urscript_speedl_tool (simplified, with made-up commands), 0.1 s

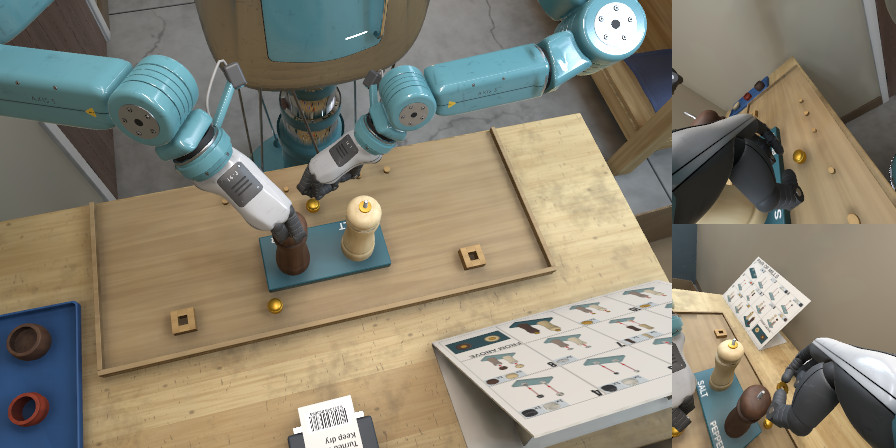R -51 594 271, 16 98 13, 67 -1 -74, 6, tips 18 31 106, 18 60 108, 7 43 68. L 19 748 402, 0 100 0, 88 0 48, 16, tips 17 -25 106, 17 -69 107, 6 -43 74. Base. Camera 819, 3 91 41, 100 -4 0

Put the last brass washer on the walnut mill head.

right: speedl(in_tool([0.006, -0.001, 0.022, 0.00, 0.00, 0.00]), a=5)
right: rq_move(244)
right: set_thumb([0.000, 0.000, 0.000])
right: set_index([0.000, 0.000, 0.000])
right: set_middle([0.000, 0.000, 0.000])
left: speedl(in_tool([-0.004, 0.002, 0.001, 0.00, 0.00, 0.00]), a=5)
left: rq_move(213)
left: set_thumb([0.000, 0.000, 0.000])
left: set_index([0.000, 0.000, 0.000])
left: set_middle([0.000, 0.000, 0.000])
set_base([0.000, 0.000, 0.00])
